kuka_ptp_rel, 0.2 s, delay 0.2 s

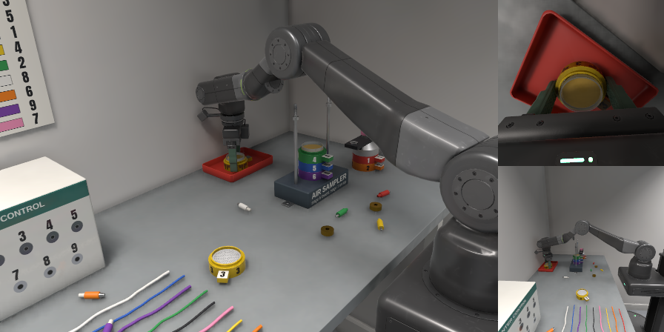R joints 8 77 27 0 76 -47, 788 -173 820, 0 0 -100, 63 -78 0, 72. Torso joints 459. Base. Camera -73 635 1323, 65 -65 -40, -72 -69 -5

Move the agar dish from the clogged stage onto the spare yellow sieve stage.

PTP_REL {A1 0.04, A2 -0.59, A3 0.16, A4 0.00, A5 0.41, A6 -0.04}
GRIP(82.3)
